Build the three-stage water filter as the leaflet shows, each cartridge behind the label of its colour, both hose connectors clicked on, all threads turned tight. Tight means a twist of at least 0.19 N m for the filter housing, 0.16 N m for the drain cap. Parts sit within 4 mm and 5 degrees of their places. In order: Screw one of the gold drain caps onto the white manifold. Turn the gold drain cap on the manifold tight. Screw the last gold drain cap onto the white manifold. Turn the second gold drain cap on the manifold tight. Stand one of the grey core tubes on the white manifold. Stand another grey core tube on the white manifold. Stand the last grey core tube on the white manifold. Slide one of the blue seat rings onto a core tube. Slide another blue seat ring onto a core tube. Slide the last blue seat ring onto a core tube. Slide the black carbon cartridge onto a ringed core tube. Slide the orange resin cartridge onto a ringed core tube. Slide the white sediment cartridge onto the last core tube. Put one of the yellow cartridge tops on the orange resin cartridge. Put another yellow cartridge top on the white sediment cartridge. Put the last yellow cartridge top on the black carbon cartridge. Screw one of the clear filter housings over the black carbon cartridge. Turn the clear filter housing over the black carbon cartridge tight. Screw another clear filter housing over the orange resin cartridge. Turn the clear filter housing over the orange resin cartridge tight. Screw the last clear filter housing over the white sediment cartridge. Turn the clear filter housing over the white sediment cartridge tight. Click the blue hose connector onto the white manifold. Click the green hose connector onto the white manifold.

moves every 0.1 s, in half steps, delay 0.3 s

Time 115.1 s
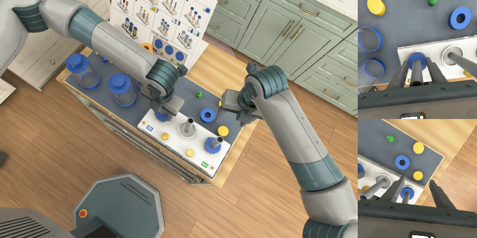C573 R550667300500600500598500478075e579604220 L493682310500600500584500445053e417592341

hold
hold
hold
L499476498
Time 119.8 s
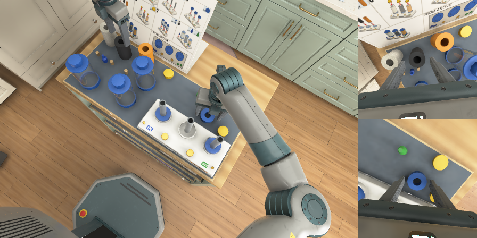C573 R536691313500600500598500478075e568618234 L449667381500600500573500432074e371589347

R499498498500500500460
R500498497500500500460
R500498497502500499490
R500492497502500499490
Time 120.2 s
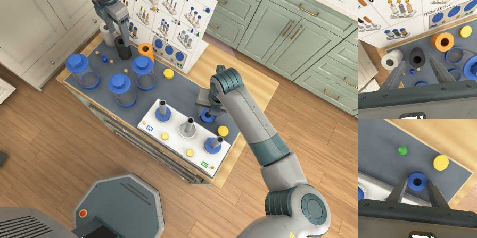C573 R536691313500600500598500478056e568619234 L449667381500600500573500432074e371589347

R499464498500500500490
R499426498
R496390495e508442507
R493368490e509430506 L498498497
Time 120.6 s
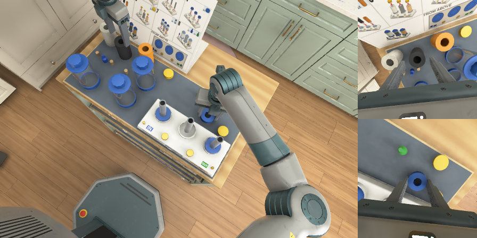C573 R536690313501600500598500478056e568619233 L449667381500600500573500432074e371589347

R485358484500500500500e508426507
R476360478e505430506
R462372466e504434505
R448388454 L500498497
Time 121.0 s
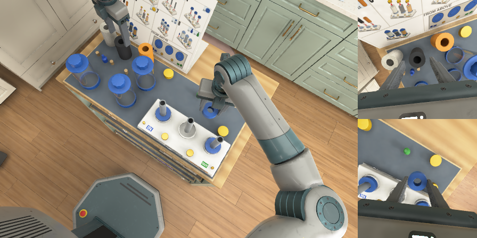C573 R535672312500600501598500478056e570610234 L449667381500600500573500432074e371588347

R432424441e503448500
R423458435498502501500e503456498 Le508504501
R427494437e500478500
R440514448e498496501
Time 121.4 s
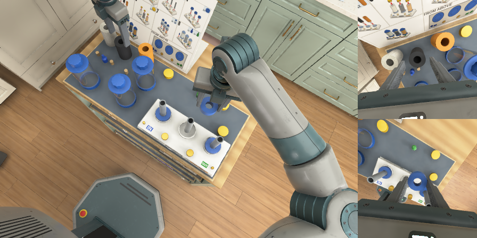C573 R528650306501600501598500478056e571598234 L449668381500600500573500432074e371589347

R462520466e500512503
hold
hold
hold
